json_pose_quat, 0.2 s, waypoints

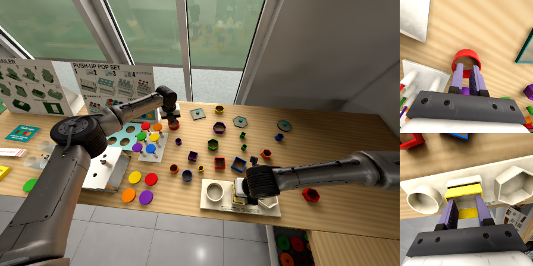R 328 -150 81, 0 1 -100, 0 -100 -1, 38. L 665 197 51, 0 0 -100, 26 -97 0, 17. Base. Camera 229 7 628, 54 5 -84, 10 -100 0
{"right": {"position": [0.328, -0.150, 0.081], "rotation": [0.003, -1.000, 0.001, 0.001], "gripper": 0.038}, "left": {"position": [0.665, 0.197, 0.051], "rotation": [0.000, -0.992, -0.130, -0.001], "gripper": 0.017}, "base": [0.000, 0.000, 0.000]}

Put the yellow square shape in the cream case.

{"right": {"position": [0.328, -0.150, 0.067], "gripper": 0.041}, "left": {"position": [0.665, 0.197, 0.043]}}
